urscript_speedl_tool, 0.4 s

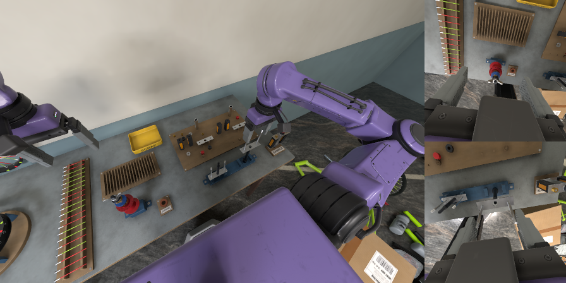R 156 405 319, 0 100 0, 88 0 48, 69. L -357 307 186, 0 100 0, 89 0 45, 94. Base. Head -27 55. Camera 620, 0 82 58, 100 0 0

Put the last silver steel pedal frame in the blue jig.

speedl(in_tool([0.001, 0.002, 0.114, 0.00, 0.00, 0.00]), a=5) # right
rq_move(94) # right
speedl(in_tool([0.000, 0.000, 0.000, 0.00, 0.00, 0.00]), a=5) # left
rq_move(0) # left
set_base([0.000, 0.000, 0.000])
set_head([0.00, 0.00])
